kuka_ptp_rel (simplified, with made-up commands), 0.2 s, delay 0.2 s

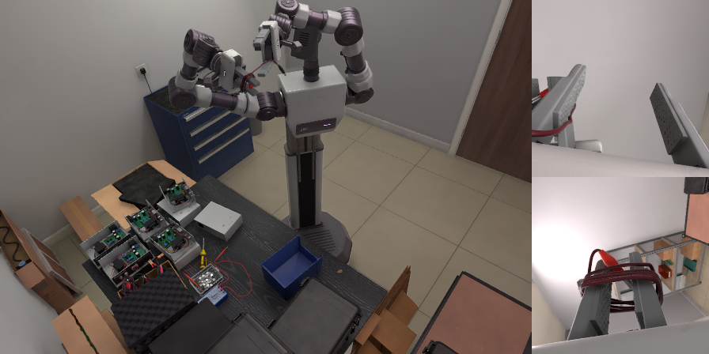R joints 159 66 -87 102 -69 27 24, 444 -273 1607, 77 57 -27, -16 -24 -96, 21. L joints 161 -14 -80 67 -70 -17 70, 437 -256 1694, 91 -42 0, -2 -3 100, 75. Torso joints 821. Camera 1339 -362 2102, -73 7 -68, 18 98 -9

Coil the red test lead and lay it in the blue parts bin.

R: PTP_REL {A1 -2.96, A2 0.70, A3 1.67, A4 0.13, A5 6.47, A6 -3.16, A7 1.75}
R: GRIP(21.4)
L: PTP_REL {A1 0.29, A2 2.59, A3 -1.29, A4 8.19, A5 0.09, A6 0.28, A7 28.51}
